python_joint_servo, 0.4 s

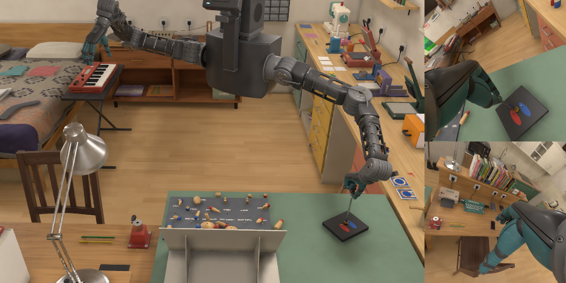R joints 107 79 -66 103 -93 95 -156, 477 -433 609, 0 0 -100, 100 0 0, 96, tips 15 -12 123, 21 106 124, 4 106 125, -13 107 122. L joints -19 80 5 68 101 -106 -156, 270 664 177, 2 0 -100, 67 75 2, 0, tips 17 -40 124, 16 -54 125, 7 -44 67, -10 -41 60. Torso joints 757. Base. Camera 1622 820 1186, -73 -44 -52, -52 86 0
right.servo_j([1.875, 1.371, -1.160, 1.798, -1.618, 1.659, -2.729])
right.gripper.move(0.096)
right.move_thumb(0.015, -0.012, 0.123)
right.move_index(0.021, 0.106, 0.124)
right.move_middle(0.004, 0.106, 0.125)
right.move_ring(-0.013, 0.107, 0.122)
left.servo_j([-0.324, 1.388, 0.079, 1.182, 1.770, -1.848, -2.722])
left.gripper.move(0.000)
left.move_thumb(0.017, -0.040, 0.124)
left.move_index(0.016, -0.054, 0.125)
left.move_middle(0.007, -0.044, 0.067)
left.move_ring(-0.010, -0.041, 0.060)
torso.move(0.757)
base.move(0.000, 0.000, 0.000)

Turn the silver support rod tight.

right.servo_j([1.876, 1.370, -1.160, 1.797, -1.618, 1.661, -2.730])
left.servo_j([-0.627, 1.161, 0.622, 1.204, 1.870, -1.688, -2.031])
left.gripper.move(0.009)
left.move_thumb(0.016, -0.030, 0.124)
left.move_index(0.015, -0.067, 0.125)
left.move_middle(0.007, -0.043, 0.072)
left.move_ring(-0.010, -0.040, 0.065)
